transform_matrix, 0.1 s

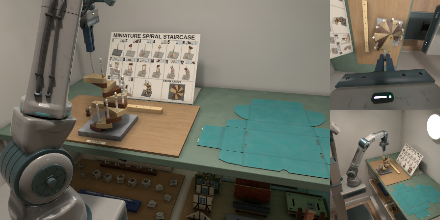R 524 101 294, 0 1 -100, -99 -13 0, 6. Camera -319 -363 511, 87 22 -44, 23 -97 -3
matrix: 0.128 -0.992 -0.004 0.524 -0.992 -0.128 0.008 0.101 -0.009 0.002 -1.000 0.294; gripper: 0.006

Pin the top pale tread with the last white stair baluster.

matrix: 0.128 -0.992 -0.008 0.529 -0.992 -0.128 0.001 0.105 -0.002 0.008 -1.000 0.294
